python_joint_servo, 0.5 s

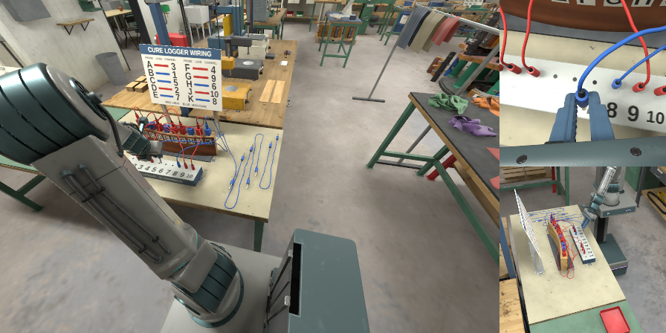R joints 15 22 -27 115 -24 21 59, 441 -381 156, 15 -51 -85, -97 -24 -3, 12. Torso joints 529. Base. Head -77 47. Camera -59 72 680, 15 -66 -73, -97 -22 0
arm.servo_j([0.259, 0.379, -0.476, 2.005, -0.412, 0.360, 1.022])
arm.gripper.move(0.012)
torso.move(0.529)
base.move(0.000, 0.000, 0.000)
head.move(-1.344, 0.821)

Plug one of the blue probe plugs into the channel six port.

arm.servo_j([-0.020, 0.683, -0.834, 2.004, -0.552, 0.033, 1.318])
arm.gripper.move(0.000)
